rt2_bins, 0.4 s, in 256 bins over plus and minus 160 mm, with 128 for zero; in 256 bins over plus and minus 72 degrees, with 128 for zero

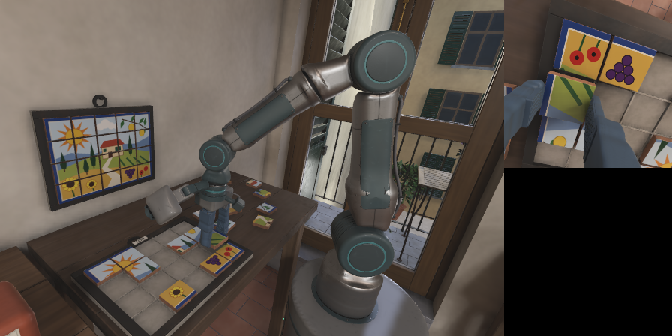R 384 155 904, 5 5 -100, 4 100 5, 55. Base. Camera 27 610 1332, 44 -83 -35, -86 -50 10

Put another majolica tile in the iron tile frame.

0 128 128 119 128 128 128 117 128 128 128
